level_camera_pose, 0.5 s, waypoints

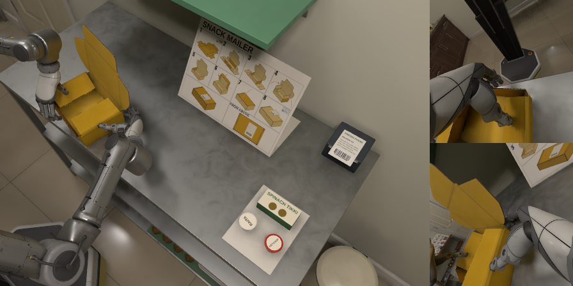R -345 950 697, -83 20 52, 55 24 80, 91, tips 10 -2 134, 25 104 136, 7 105 135, -11 106 131. L -551 960 758, 6 98 19, 27 -20 94, 81, tips 11 -2 134, 25 -99 136, 6 -99 135, -11 -99 131. Base. Camera 1872, 0 85 53, 100 0 0
R414738424417520552555524580091t500500500i500500500m500500500r500500500 L362740440506598519527480594081t500500500i500500500m500500500r500500500 B500500500

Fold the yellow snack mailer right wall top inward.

R411738426432521571574520564090t500501500i500501499 L362740440506598520526480594080t500499500r500499500
